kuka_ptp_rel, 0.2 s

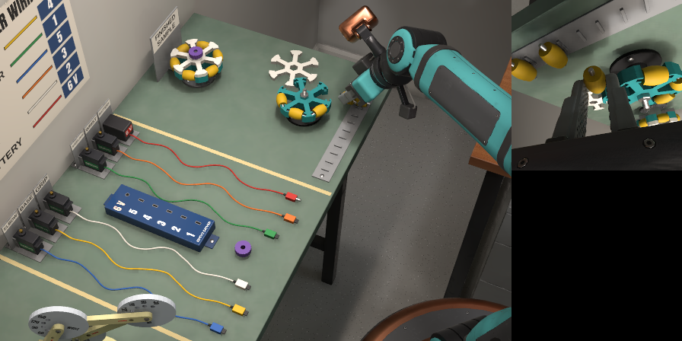R joints 31 -20 126 23 45 -41, 509 -198 62, 57 -1 -82, 3 100 1, 20. Camera -41 738 1164, 41 -47 -78, -78 -63 -2

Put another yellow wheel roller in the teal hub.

PTP_REL {A1 -4.71, A2 0.51, A3 -1.19, A4 -13.60, A5 -2.21, A6 23.48}
GRIP(0.0)
